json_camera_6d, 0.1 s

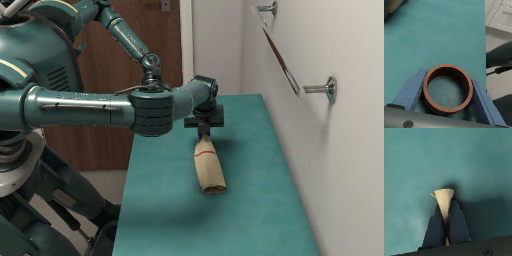R 35 26 1248, 3 61 79, 100 -2 -2, 7. L -119 -23 1337, 9 91 -40, -100 7 -5, 59. Base. Camera 679, -3 -86 -51
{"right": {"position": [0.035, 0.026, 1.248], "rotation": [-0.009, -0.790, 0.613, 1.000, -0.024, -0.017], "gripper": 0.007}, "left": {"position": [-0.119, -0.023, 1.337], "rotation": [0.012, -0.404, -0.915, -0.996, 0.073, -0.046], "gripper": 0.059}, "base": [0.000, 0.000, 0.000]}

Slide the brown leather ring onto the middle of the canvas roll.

{"right": {"position": [0.035, 0.027, 1.249], "rotation": [-0.009, -0.789, 0.614, 1.000, -0.023, -0.016], "gripper": 0.006}, "left": {"position": [-0.099, -0.044, 1.330], "rotation": [0.082, -0.376, -0.923, -0.983, 0.122, -0.137], "gripper": 0.055}, "base": [0.000, 0.000, 0.000]}
